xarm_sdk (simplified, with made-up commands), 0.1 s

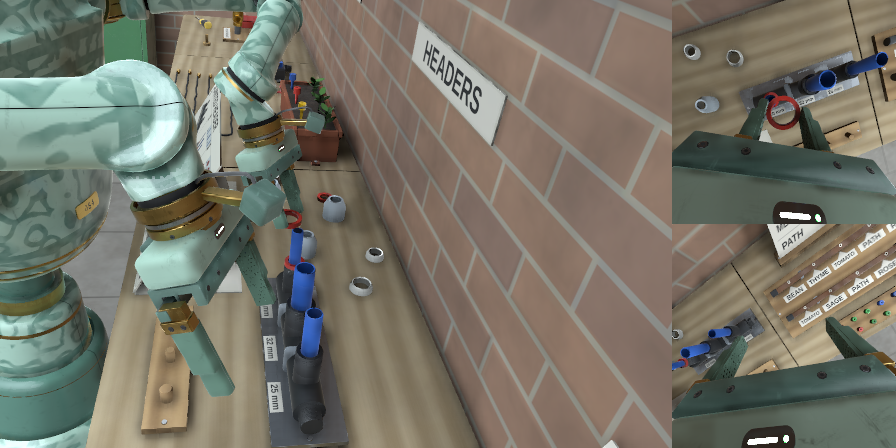R 518 -327 305, 43 -1 -90, 0 -100 1, 110. L 468 46 205, 39 -8 -92, -20 -98 0, 44. Base. Camera 630 -683 672, -10 84 -54, 97 19 12
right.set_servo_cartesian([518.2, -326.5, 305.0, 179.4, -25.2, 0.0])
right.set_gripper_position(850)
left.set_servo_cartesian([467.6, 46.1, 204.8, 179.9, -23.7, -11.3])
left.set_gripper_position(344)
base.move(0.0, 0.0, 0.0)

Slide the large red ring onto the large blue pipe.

right.set_servo_cartesian([518.2, -326.6, 304.9, 179.4, -25.3, 0.0])
left.set_servo_cartesian([469.0, -0.3, 198.9, 179.4, -24.0, -18.0])
left.set_gripper_position(268)
base.move(0.0, -0.2, 0.0)
